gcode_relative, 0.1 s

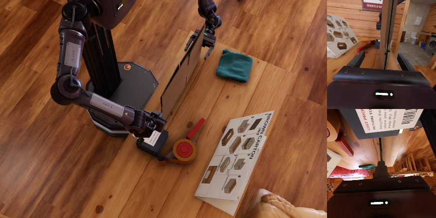R 462 -263 147, -3 70 -72, -100 -4 0, 0. L 443 118 146, 5 -100 -1, -100 -5 0, 96. Base. Camera 804 -821 1624, -21 36 -91, 86 51 0

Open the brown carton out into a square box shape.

T1 G91 G1 X0.0 Y0.0 Z0.0 A0.0 B0.0 C0.0 S2.0
T2 G91 G1 X0.3 Y-1.0 Z0.1
